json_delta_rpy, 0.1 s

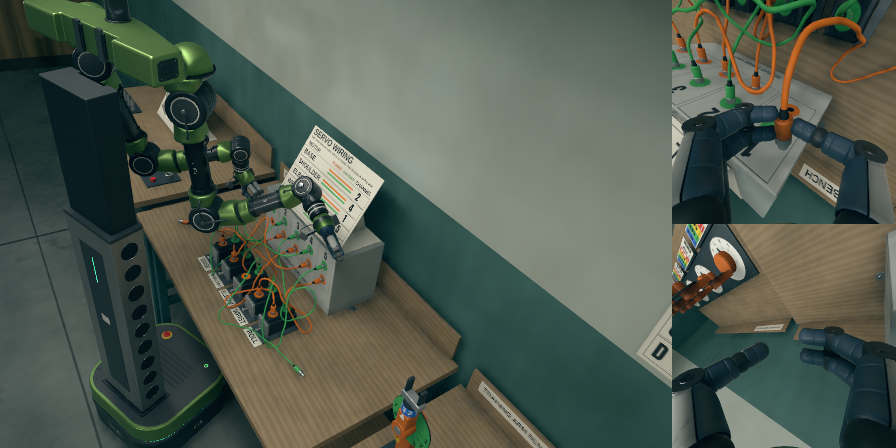R 222 -699 365, 2 -62 -78, 68 58 -45, 29, tips 0 -24 129, 12 23 131, -12 23 130. L 409 -177 224, 5 -54 -84, 21 83 -52, 11, tips 0 14 127, 12 -14 130, -12 -13 130. Base. Camera -805 -1293 1359, 69 42 -59, 59 -80 11

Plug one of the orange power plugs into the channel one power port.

{"left": {"position": {"x": 1.4, "y": -3.7, "z": -14.6}, "rotation": {"roll": 0.2, "pitch": -0.4, "yaw": -1.0}, "grip": 0.00, "index": {"index_x": 0.0, "index_y": 1.0, "index_z": -0.9}, "middle": {"middle_x": 0.0, "middle_y": 1.0, "middle_z": -0.9}}}
